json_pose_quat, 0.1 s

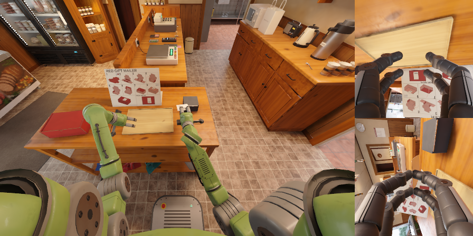R 595 -38 1064, 95 9 -29, -29 -3 -96, 0, tips 18 -8 146, 18 3 146, -18 4 145, -18 -7 146. L 541 299 1011, 47 -16 -87, 23 97 -6, 40, tips 19 28 147, 18 -28 147, -18 -28 147, -18 27 147. Base. Head 0 52. Camera 108 1 1604, 62 0 -79, 0 -100 0
{"right": {"position": [0.595, -0.038, 1.064], "rotation": [0.439, -0.595, 0.541, -0.401], "gripper": 0.000, "thumb": [0.018, -0.008, 0.146], "index": [0.018, 0.003, 0.146], "middle": [-0.018, 0.004, 0.145], "ring": [-0.018, -0.007, 0.146]}, "left": {"position": [0.541, 0.299, 1.011], "rotation": [0.250, 0.105, 0.961, -0.056], "gripper": 0.040, "thumb": [0.019, 0.028, 0.147], "index": [0.018, -0.028, 0.147], "middle": [-0.018, -0.028, 0.147], "ring": [-0.018, 0.027, 0.147]}, "base": [0.000, 0.000, 0.000], "head": [0.000, 0.902]}

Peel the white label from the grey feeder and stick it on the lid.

{"right": {"position": [0.568, -0.005, 1.082], "rotation": [0.443, -0.610, 0.531, -0.387], "thumb": [0.018, 0.003, 0.141], "index": [0.018, -0.012, 0.138], "middle": [-0.018, -0.007, 0.140], "ring": [-0.018, 0.008, 0.139]}, "left": {"gripper": 0.039}}
